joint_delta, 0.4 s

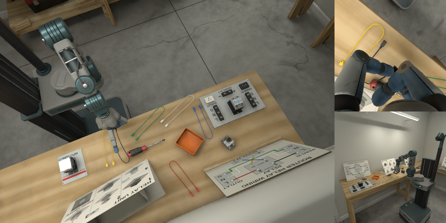R joints 26 55 -6 136 3 43 -76, 242 -354 934, -2 -13 -99, 99 -12 0, 0, tips 0 -4 137, -24 0 99, 0 14 135, -130 0 132. Torso joints 573. Base. Camera 441 -802 1996, 7 38 -92, 93 -35 -7

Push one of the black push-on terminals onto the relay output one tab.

R503493418406510671488500t500504497i500500501m500495497r500500500 B500500500
